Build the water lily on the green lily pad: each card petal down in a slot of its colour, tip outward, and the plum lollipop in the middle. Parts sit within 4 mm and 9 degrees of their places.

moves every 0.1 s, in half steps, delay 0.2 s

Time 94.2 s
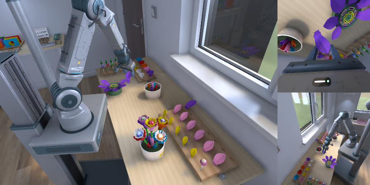C536 R470648509508591540413486547044e453525431

R387522582501464502500
R402538571501468502500
R420546557500474500500
R446548537500482500500
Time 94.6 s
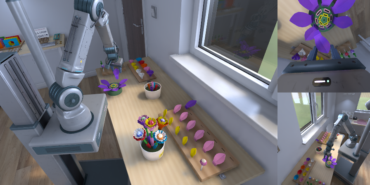C536 R446650526496591540403486522044e450530444

R469544520500490500500
R490534507
R496524502
R500512500
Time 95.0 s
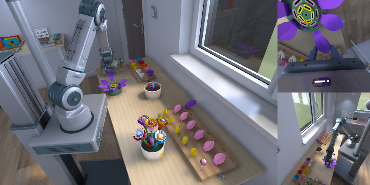C536 R434658534491592539401486509044e448537456

R502506499
hold
hold
hold
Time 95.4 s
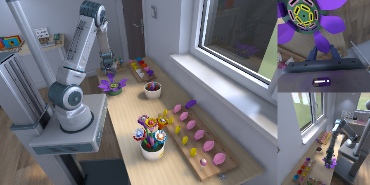C536 R433663535491592539401486508044e447539459

R502500499498498501500
R502502499496498502500
R503506497494498502500e527512497
R500506496494498502500
R504508494
